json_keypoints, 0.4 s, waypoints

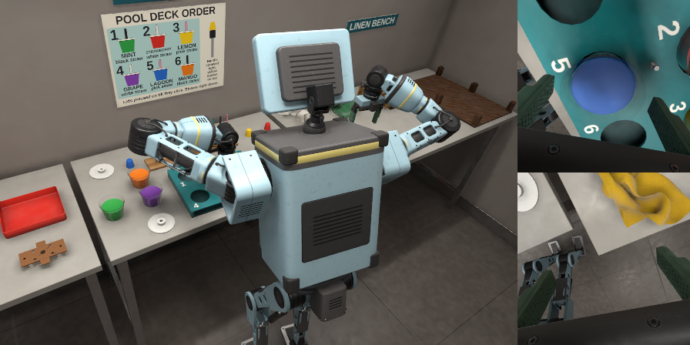R 332 -413 264, 0 0 -100, 0 -100 0, 110. L 346 186 90, 0 -1 -100, 92 -40 0, 104. Base. Camera -726 571 1086, 69 -34 -64, -38 -92 9
{"right": {"points": [332.2, -413.1, 383.9, 332.3, -348.4, 263.7, 332.4, -478.4, 264.0]}, "left": {"points": [346.0, 186.8, 210.5, 403.1, 161.5, 90.7, 289.4, 210.7, 90.2]}, "base": [0.0, 0.0, 0.000]}

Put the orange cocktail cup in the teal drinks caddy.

{"right": {"points": [332.2, -413.1, 384.0, 332.4, -348.4, 263.9, 332.5, -478.4, 264.2]}, "left": {"points": [382.6, 256.6, 243.7, 439.6, 231.5, 123.9, 325.9, 280.7, 123.5]}, "base": [-0.1, 0.0, 0.000]}
